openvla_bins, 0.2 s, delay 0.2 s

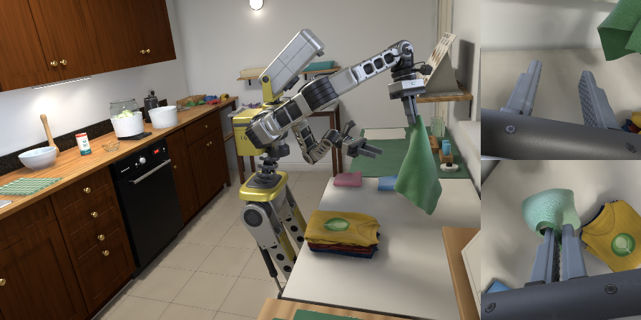R 525 -122 1101, 21 98 2, -84 19 -51, 5. L 529 -26 1408, 68 32 -65, -73 31 -61, 40. Base. Camera 1501, -14 -94 -31

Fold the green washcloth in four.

132 125 137 128 129 128 16 125 129 126 127 129 126 93 128 128 128
